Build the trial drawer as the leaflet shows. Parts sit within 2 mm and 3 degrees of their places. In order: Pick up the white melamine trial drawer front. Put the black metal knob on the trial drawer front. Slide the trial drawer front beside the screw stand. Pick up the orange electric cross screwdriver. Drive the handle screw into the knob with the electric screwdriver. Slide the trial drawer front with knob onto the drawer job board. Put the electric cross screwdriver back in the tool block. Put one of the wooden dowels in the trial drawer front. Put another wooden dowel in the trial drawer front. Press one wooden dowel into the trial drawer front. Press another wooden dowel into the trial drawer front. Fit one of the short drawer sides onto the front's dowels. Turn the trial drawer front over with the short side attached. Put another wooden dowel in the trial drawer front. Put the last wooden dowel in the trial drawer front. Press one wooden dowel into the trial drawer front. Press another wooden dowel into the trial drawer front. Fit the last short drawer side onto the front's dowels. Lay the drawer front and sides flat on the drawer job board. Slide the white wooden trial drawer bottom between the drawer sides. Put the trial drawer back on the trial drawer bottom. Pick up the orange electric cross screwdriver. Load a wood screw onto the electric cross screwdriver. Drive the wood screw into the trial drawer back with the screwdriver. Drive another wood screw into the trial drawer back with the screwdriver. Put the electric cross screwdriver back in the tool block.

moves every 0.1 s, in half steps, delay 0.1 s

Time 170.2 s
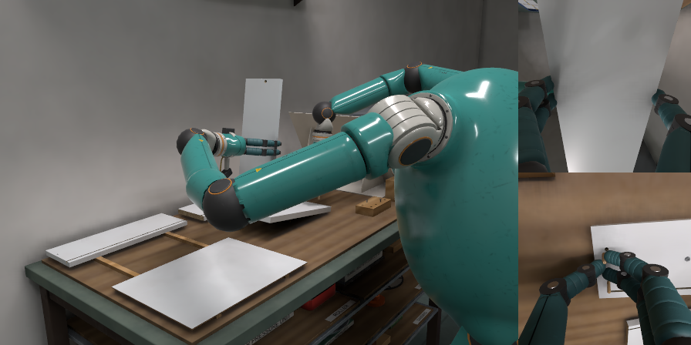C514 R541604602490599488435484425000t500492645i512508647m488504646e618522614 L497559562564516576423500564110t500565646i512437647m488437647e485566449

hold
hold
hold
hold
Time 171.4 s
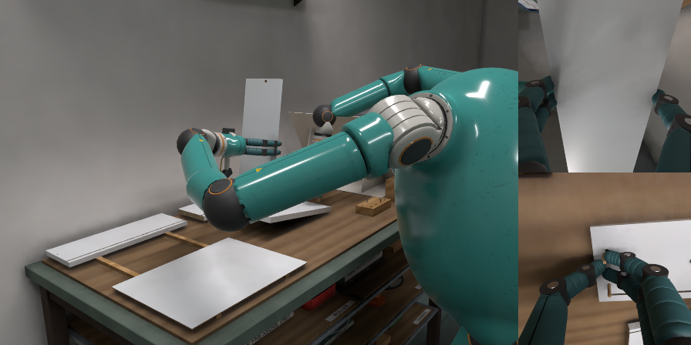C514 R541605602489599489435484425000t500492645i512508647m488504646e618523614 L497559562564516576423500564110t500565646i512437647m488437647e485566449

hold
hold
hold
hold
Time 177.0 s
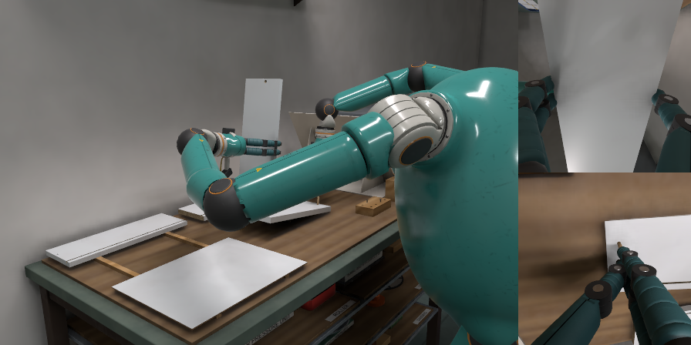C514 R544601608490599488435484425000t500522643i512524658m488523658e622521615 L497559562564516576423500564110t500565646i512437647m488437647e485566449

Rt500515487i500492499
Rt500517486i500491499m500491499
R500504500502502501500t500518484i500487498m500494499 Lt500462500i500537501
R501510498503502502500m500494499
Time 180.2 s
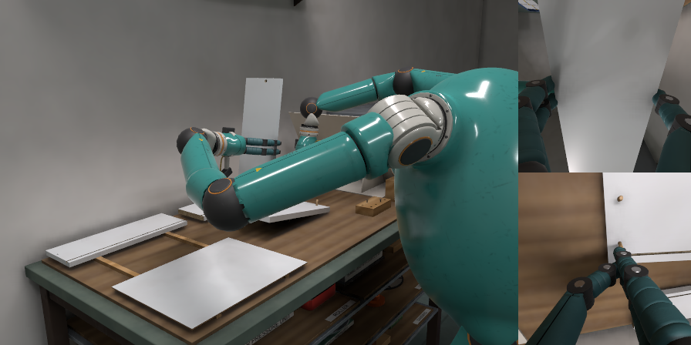C514 R532600618488599490435485425000t500519640i512519657m488521657e611525612 L497559562563516576423499564110t500565646i512438647m488438647e485566449

Rt500515486
hold
R500502500t500515487
R497508501t500515488
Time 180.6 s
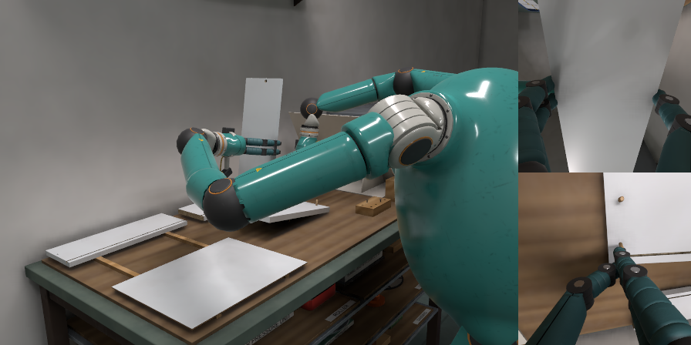C514 R532601618488599491435485425000t500518641i512519657m488521657e611525612 L497559562563516576423499564110t500565646i512438647m488438647e485566449

R496514499497500501500
R496514499t500515488
R497512498
R497512498t500515487
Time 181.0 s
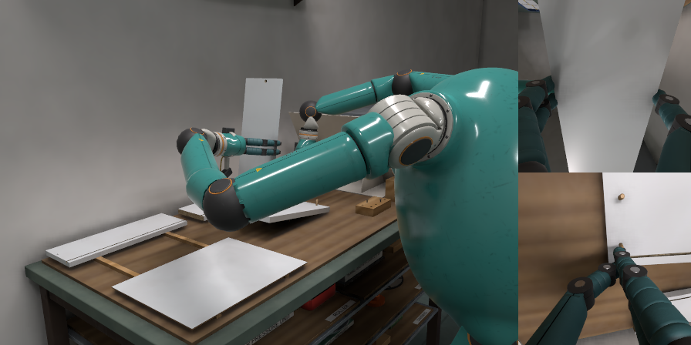C514 R531603618488599489435484426000t500518641i512519657m488520657e610527612 L497559562563516576423499564110t500565646i512438647m488438647e485566448

R498514499
R499516497
R499518497t500517486
R498518496t500517487i500494499
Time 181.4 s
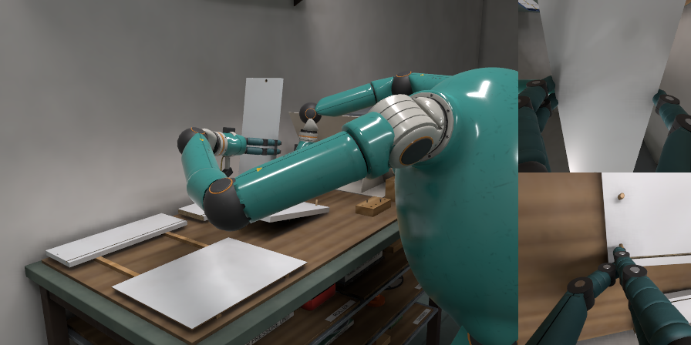C514 R531605618487599489435483426000t500518641i512519657m488520657e610528611 L497559562563516576423500564110t500566646i512438647m488438647e485566449

R498520496t500515489
R499522494t500516488i500493498
R499524494t500516487i500492497 Li500534501m500530501
Rt500516488i500491496
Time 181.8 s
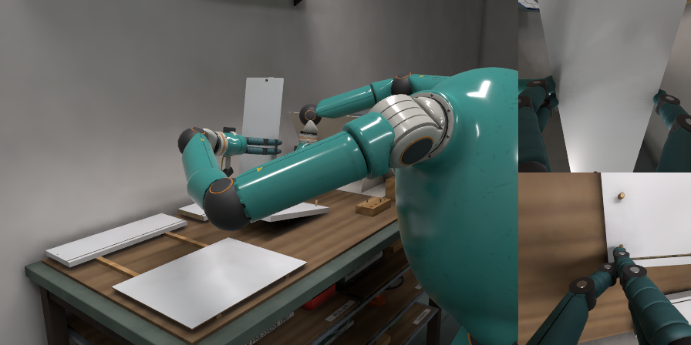C514 R531606617486598489435483426000t500519642i512519657m488521657e609529611 L497558562563515576423500564110t500566645i512439647m488439647e485566449

R499524497t500514489i500491496
Rt500515488i500494497
Rt500512490i500492498m500492499
Rt500513488i500490498
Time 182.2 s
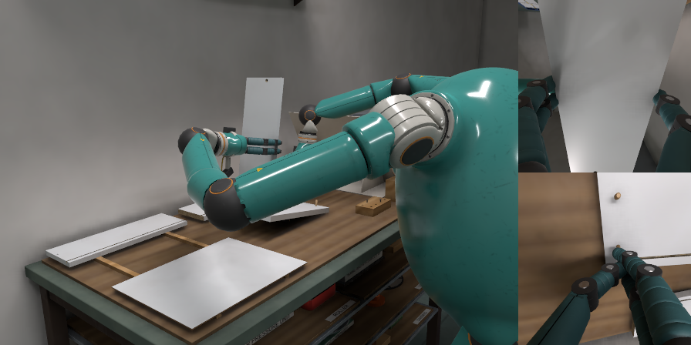C514 R530606617486598488436482426000t500522640i512518655m488523657e609530611 L497559562563515576423500564110t500566645i512439647m488439647e485566449

Ri500489499
Rt500515486i500488499
R504522501t500512489i500487499
R504500501t500514487i500486499
R504464501t500512489e504468501
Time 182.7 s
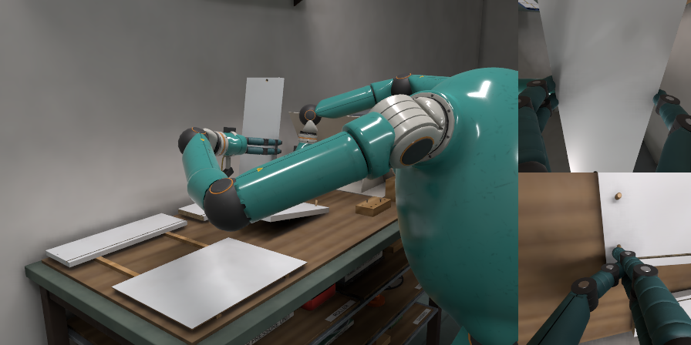C514 R530606617486598488435482426000t500521640i512518656m488523658e609530611 L497559562563515576423500564110t500566645i512439647m488439647e485566449

R507434493t500514487i500491499
R515424481504500498500i500496500
R525436474t500516485i500498500 L498504496504502498500
R529448471502500497500t500515486 L487514487509502494500
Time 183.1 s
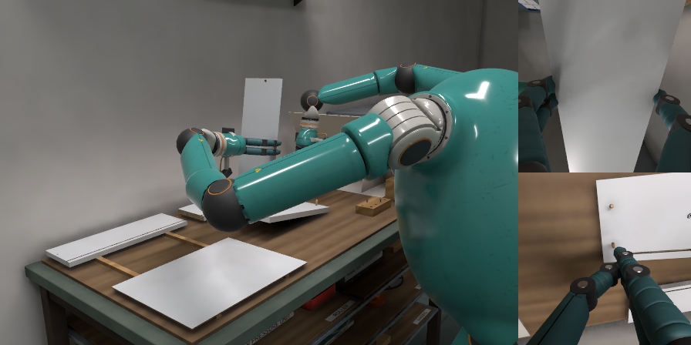C514 R533593614488599490435485425000t500520641i512521658m488522657e612521612 L497559562564515576424500564110t500566645i512439647m488439647e485566448

R530454470502500497500t500515486 L480520479511502491500
R531452468502500497500t500514487i500496500e527458499 L479522478511502491500
R531452468502500497500t500515487e524458497 L479522478513502492500
R531452468501500496500t500514488e524464497 L480522479514502490500
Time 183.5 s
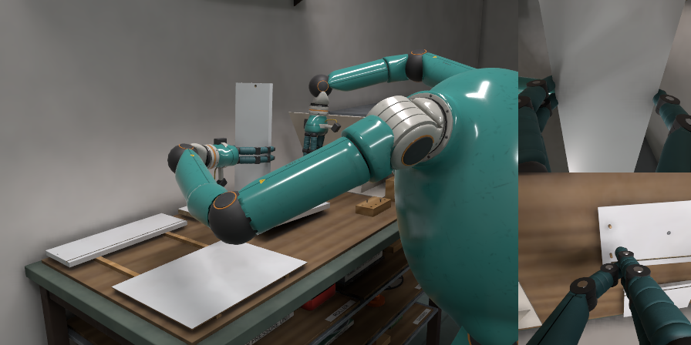C514 R540581608490599493435488425000t500521640i512521658m488522657e619512613 L492562557566505575425499566110t500566645i512439647m488439647e487572447

R532456466501500496500t500515488e521470497 L482522480512502489500
R531452468502500497500e522468496 L485520483511502491500
R531452468502500497500t500514489i500496499e519468494 L487520484510500492500t500459500
R531452468501500496500t500514489i500496498 L487520484507500493500
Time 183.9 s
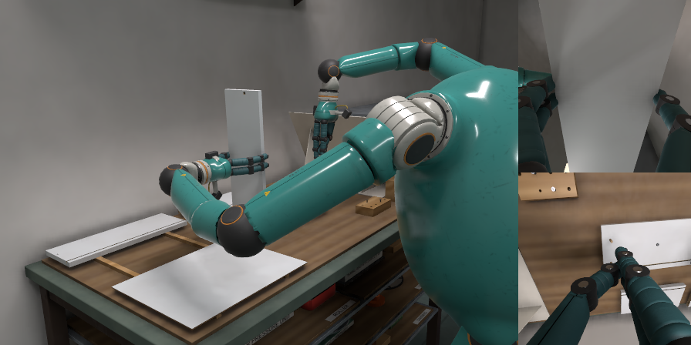C514 R547571600492600494435491425000t500521641i512521658m488523657e625504612 L488566553566493575425499566110t500566645i512438647m488439647e491578447

R531452468501500496500 L488520485507500493500
R531454468502500494500 L487520487510500492500
R531452468503500495500i500499499 L487520487510500492500
R530454467i500497500 L490520486508500491500t500461501i500533501m500529501
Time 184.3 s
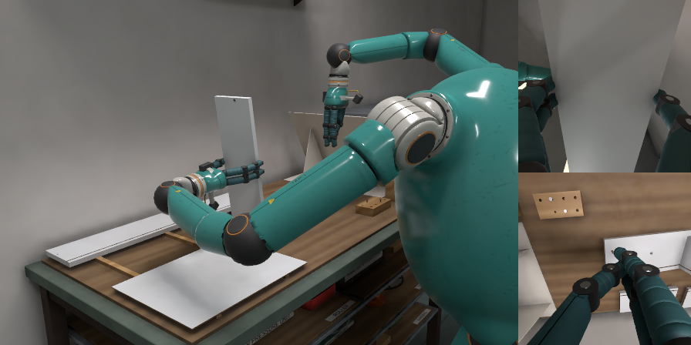C514 R554560593495600496434494425000t500522640i512520656m488524658e630498611 L485570549565484574425498566110t500566645i512438647m488438647e493582447

R530454470502500497500t500511490i500495500 L494516491506500495500t500481503i500516502m500514502
R530452470i500497500e517468485 Lt500501500i500499500m500499500
R531452468501500496500t500513488i500497500 L490510486t500501500i500498500m500498500
R530452467502500494500t500511490i500497501 L472516466t500502500i500497500m500497500
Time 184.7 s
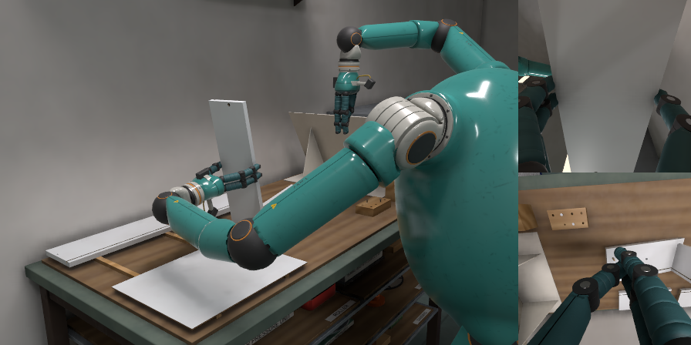C514 R561550586497600498434496425000t500522640i512520657m488524658e634492608 L483571547565478573425499566113t500568645i512437647m488438647e495584447

R530450467t500512488 L459516446492498504500t500502500i500496500m500496500
R530452467502498497500t500513488i500498500 L459514429483494510500t500508500i500491500m500491500
R523464477t500515485 L460512413475490519500i500492500m500492500
R510484490501500498500t500512489i500499500 L461514398463486526500m500494499
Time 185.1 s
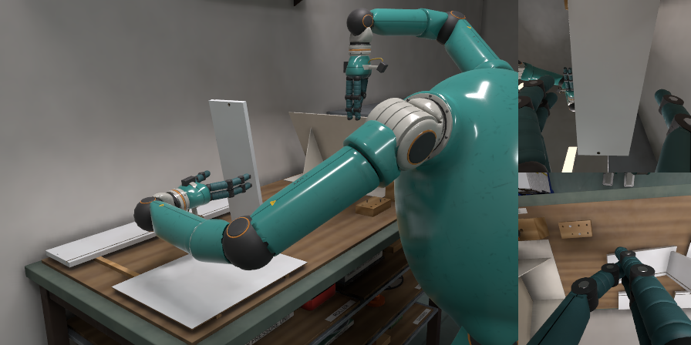C514 R568539579499600500435500424000t500522640i512521657m488524658e638486605 L475575534563488577423500563126t500573645i512430647m488430647e493581440

R501498498t500514488i500498500 L463514395456484528500t500501500i500498499
Rt500513489 L465512399454486529500i500499500m500499500
Rt500513489i500499500m500492499 L467512403452488528500t500499500m500499500
Rt500513490i500499500 L468510408450488527500i500499500
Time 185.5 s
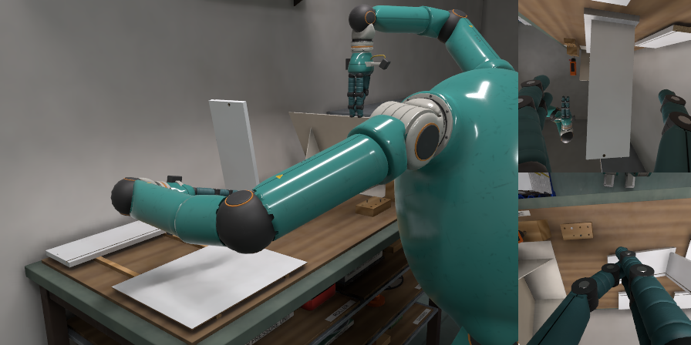C514 R568538578500600500435500424000t500522640i512522658m488524658e638486605 L467579512552527581416502554126t500576645i512426647m488426646e493563418

Rt500513489i500500499 L469510414449490526500
Rt500512490 L470508419447492524500
Rt500512490i500498499m500491499 L472508423448494523500
Ri500497499 L473508426448494523500
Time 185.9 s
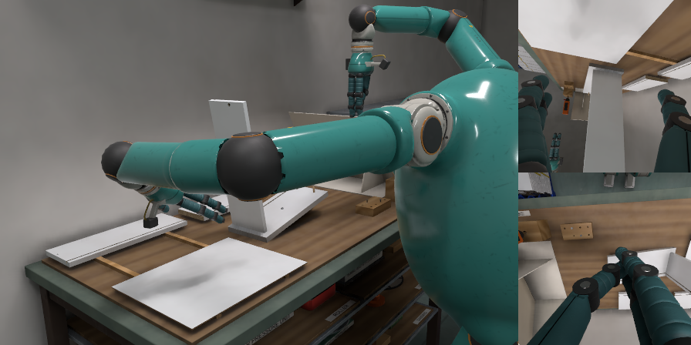C514 R568538578500600500435500424000t500523640i512522657m488524658e638486605 L460582493537565566411504545126t500575645i512426647m488426647e495539407

Rt500512490i500496499 L473510426447496522500e506414509
Rt500511491m500491499 L472510423445496521500e507428514
Rt500512489i500497500 L470512419446494519500
Rt500510491i500495500 L469516414446494519500
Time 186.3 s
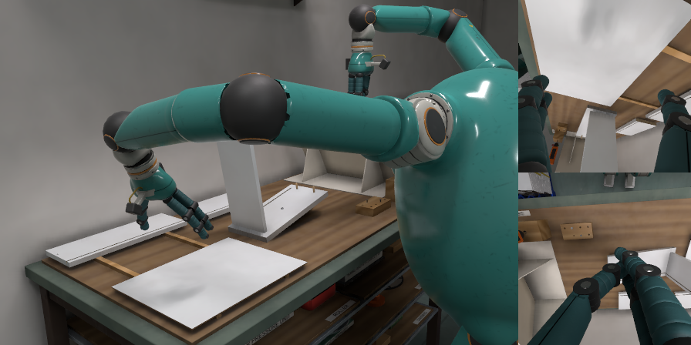C514 R568538579500600500435500424000t500523640i512520656m488525658e638485605 L453585475522591535408507539126t500575645i512426647m488426647e497520408

Rt500511489i500497501m500491499 L465514406452488518500
Rt500512489 L465518399462480517500
Rt500515486i500498500 L463518395473472518500
Rt500511490 L462520392483466518500
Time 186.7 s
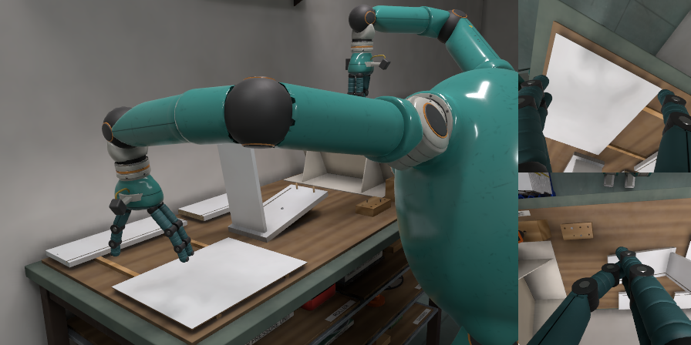C514 R568538579500600500435500424000t500522640i512522658m488524658e638486605 L445589454507600506404506526126t500575645i512426647m488426647e499521406

Rt500513489i500495499 L474516422492472512500
Ri500497499 L489508463
Rt500511491
Rt500512490m500492498
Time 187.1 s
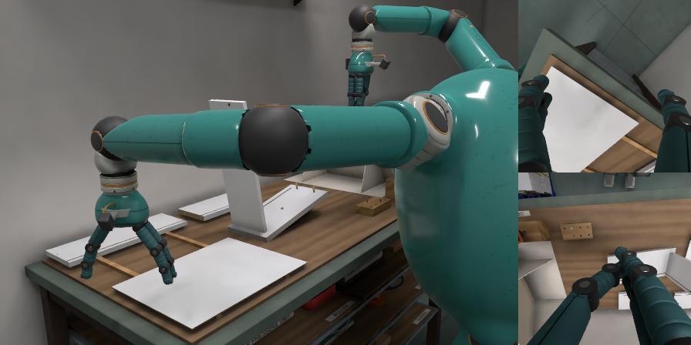C514 R568538578500600500435500424000t500522640i512521657m488524658e638486605 L440592440500600501401500510126t500575645i512426647m488426647e503529399

Rt500511491
Rt500513489i500497500m500491498
Rt500509492i500497500m500493499
Rt500494501i500507501m500504500
Rt500461514i500528499m500526499
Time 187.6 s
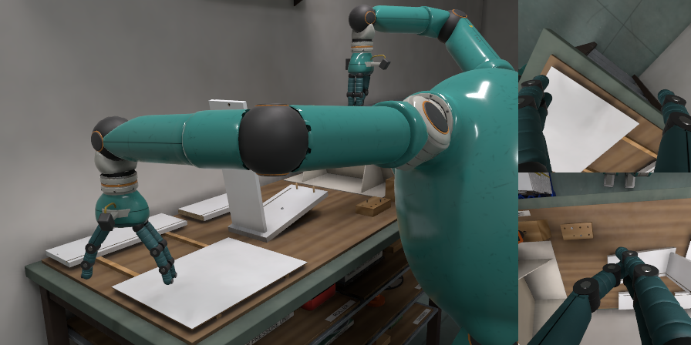C514 R568538578500600500435500424000t500523640i512522657m488523657e638486605 L440592440500600501401500510126t500575645i512426647m488426647e503529399

Rt500428515i500546494m500544494
Rt500409505i500546491m500545492
Ri500529492m500533491
Rt500462490i500518493m500519493
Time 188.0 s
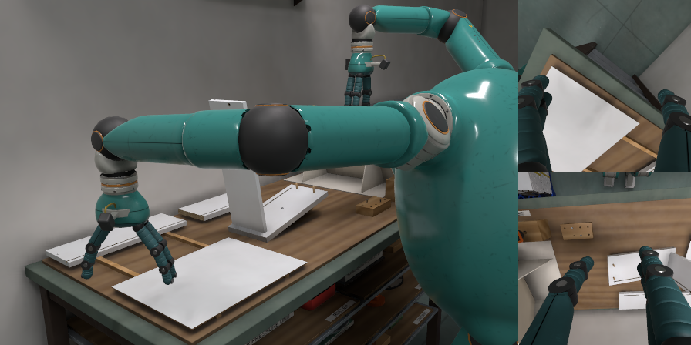C514 R568538579500600500435500424080t500462656i512559654m488558654e638486605 L440592440500600501401500510126t500575645i512426647m488426647e503529399

Rt500485494m500509496
Ri500505497m500503498
Rt500498498 B500500499
Rt500500499i500500499 B498503493
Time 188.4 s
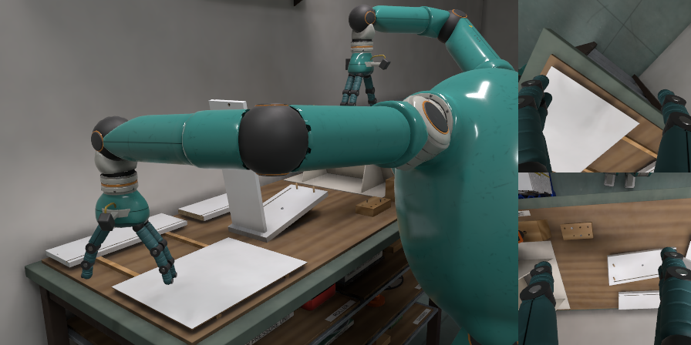C514 R568538579500600500435500424126t500424646i512575648m488576647e638486605 L440592440500600501401500510126t500575645i512426647m488426647e503529399

Rm500500499 B496508481
B493514468
Rm500499500 B491520457
Ri500499500 B489525447
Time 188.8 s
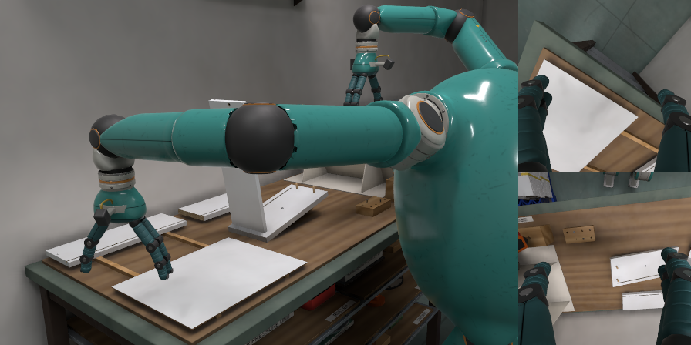C514 R572538578500600500431500428126t500424645i512575647m488575647e643486600 L437592446500600501401500516126t500575645i512426647m488426647e497529401

Rt500501500m500499500 B487529439
B486531432
B486533427
B485535425
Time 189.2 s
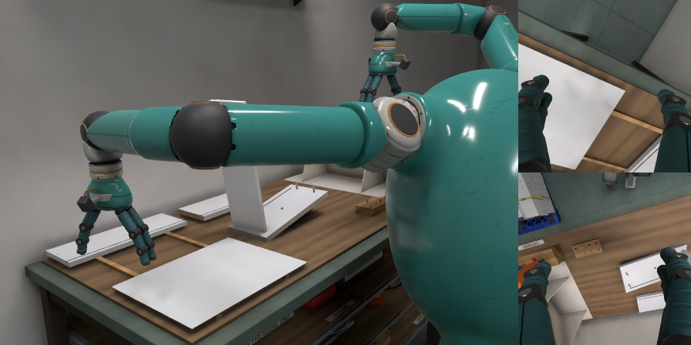C514 R583538571500600500419500442126t500425645i512574647m488574647e657486580 L426592466500600501406500533126t500575645i512426647m488426647e477529412

B485535425
B486533428
B487531432
B487529438
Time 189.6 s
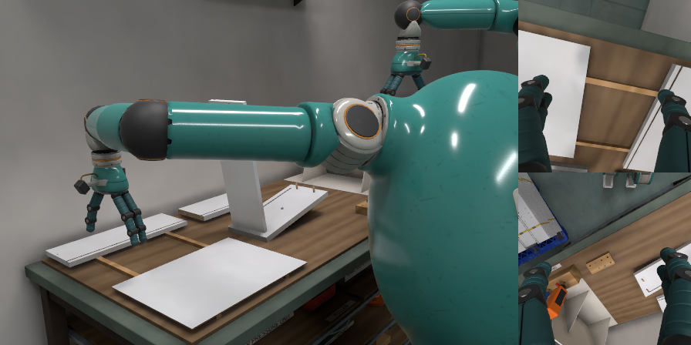C514 R595538560500600500408500462126t500425645i512574647m488574647e670486553 L419592494501600501416500554126t500575645i512426647m488426647e456529430

B489525445
B491520455
B493515467
B495510479
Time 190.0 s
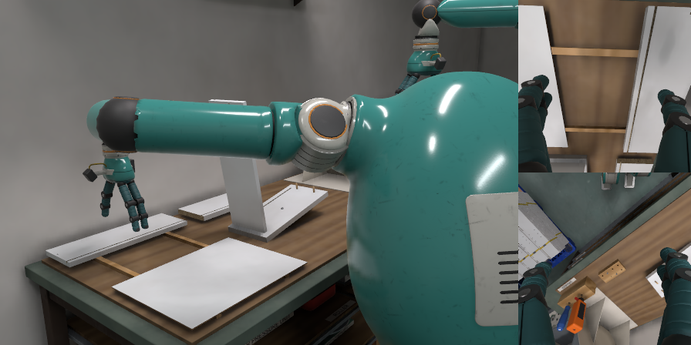C514 R602538551500600501402500478126t500425645i512574647m488574647e675486531 L417592516501600500426500568126t500575645i512426647m488426647e443529446

B498504491
hold
hold
hold
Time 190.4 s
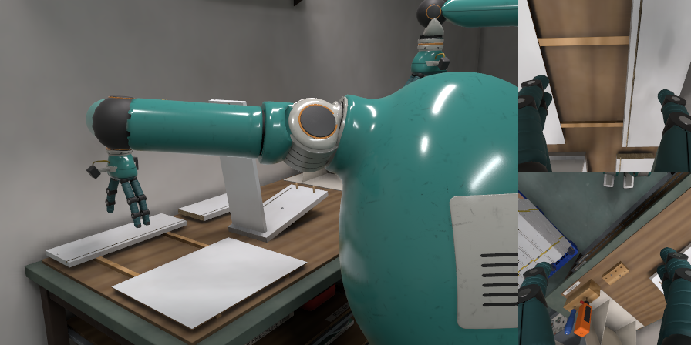C514 R604538549500600500402500482126t500425645i512574647m488574647e675486526 L417592521501600500429500570126t500575645i512426647m488426647e441529450

hold
hold
hold
hold
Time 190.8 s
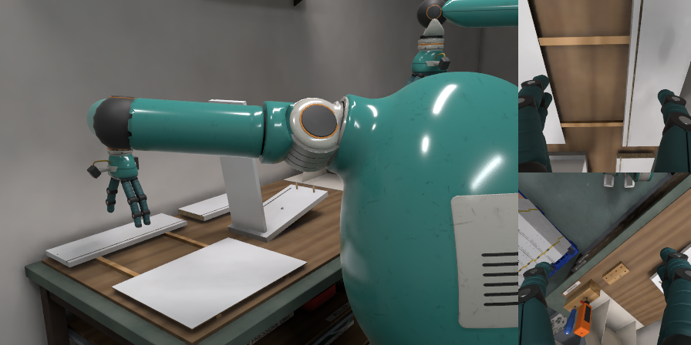C514 R604538549500600500402500482126t500425645i512574647m488574647e675486526 L418592521501600501429500570126t500575645i512426647m488426647e441529450

L495506514
L490510527500498500500e503466538
L489510533e510444547
L490510531500498498500e521420565
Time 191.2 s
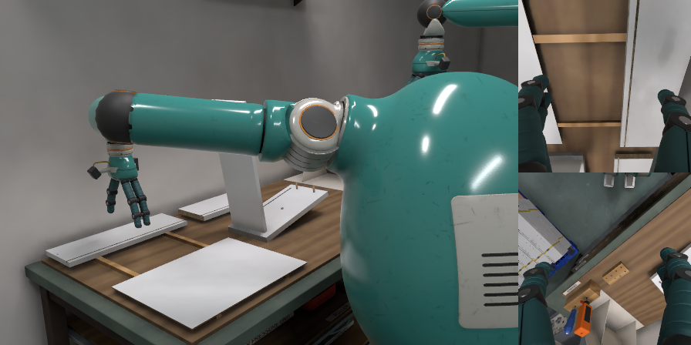C514 R604538549500600500402500482126t500425645i512574647m488574647e675485526 L417593524501600500428500570126t500575645i512426647m488426647e441526454

L486510529500498500500e539404587
L482508531500496502500e543422593
L485508533e535464586
L487514535500498500500e528494572
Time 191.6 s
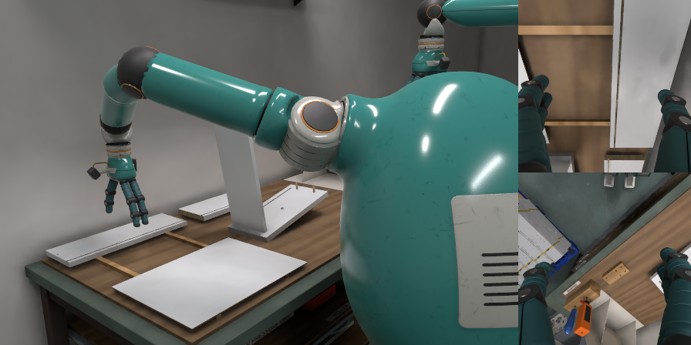C514 R604538549500600501402500482126t500425645i512574647m488574647e675485526 L414595531500600500427500568126t500575645i512426647m488426647e448507471

L487512537500498500500e525506564
Re500496498 L483512543500496500500e528520572
L478520554500494502500e533544586
L480522554e530558578
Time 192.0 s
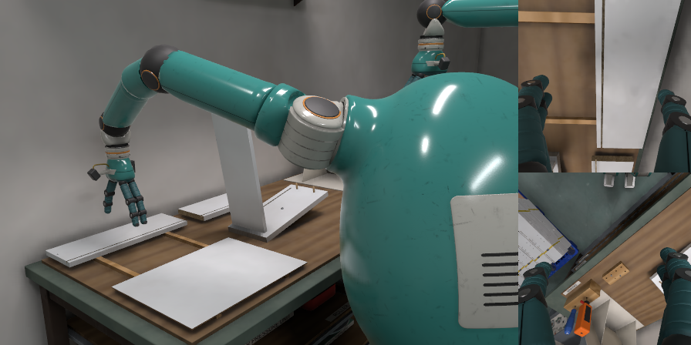C514 R604538549500600500402500482126t500425645i512574647m488574647e675486526 L410598539500600500425500567126t500575645i512426647m488426647e454509488

L491516533500498500500
hold
hold
hold
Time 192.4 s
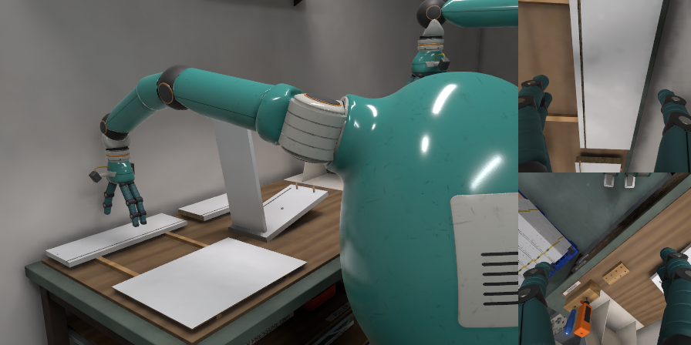C514 R604538549500600500402500482126t500425645i512574647m488574647e675486526 L408601547500600500424500565126t500575645i512426647m488426647e458517498

hold
hold
L498498498
L498494496
